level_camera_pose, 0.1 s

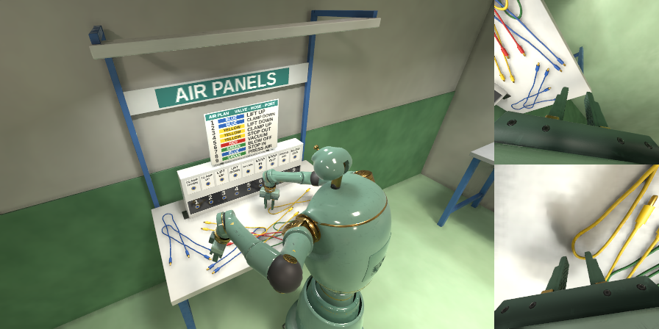R 89 1045 1104, -4 99 -14, 94 -1 -33, 31. L -156 844 626, -29 96 7, -25 0 -97, 31. Base. Camera 1079, -2 55 83, 100 4 0
R522761526496599486594499467031 L461711407471596507475500403031 B500500500

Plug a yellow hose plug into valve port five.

R522759526496599486594499466031
